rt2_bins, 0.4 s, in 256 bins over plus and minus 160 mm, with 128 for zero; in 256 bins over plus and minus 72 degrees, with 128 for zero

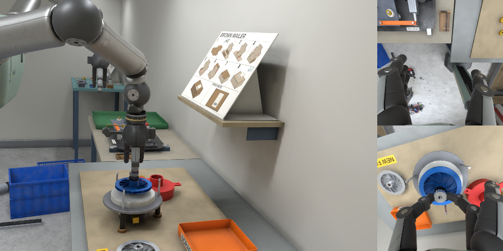R 495 -237 170, 1 -1 -100, 7 100 -1, 20, tips 0 -20 145, 23 90 139, 0 18 146, -23 91 138. L 399 391 323, 0 0 -100, 0 -100 0, 126, tips 0 76 145, 23 -74 147, 0 -74 147, -23 -74 147. Base. Camera 372 -1280 572, 25 94 -23, 97 -24 8

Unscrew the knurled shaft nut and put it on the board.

0 127 128 128 128 129 217 243 128 128 128 128 121 131 128 128 128 128 126 130 128 128 128 128 128 128 0 128 128 128 128 128 128 128 128 128 128 128 128 128 128 128
